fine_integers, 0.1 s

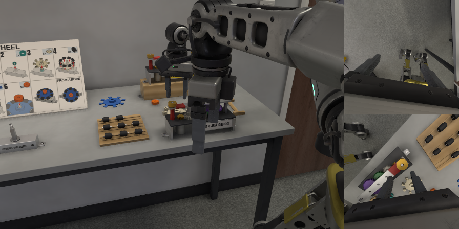R 517 -144 144, 1 0 -100, 99 12 1, 47. L 317 251 257, 0 0 -100, 0 -100 0, 110. Base. Camera 214 725 542, 31 -83 -46, -94 -34 0
51663,-14384,14429,20861,23439,72,4692,31709,25098,25695,31410,16,7,11000,0,0,0

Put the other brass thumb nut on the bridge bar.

50955,-18368,14729,18960,25006,77,4692,31721,25069,25698,31416,16,5,11000,11,1,1
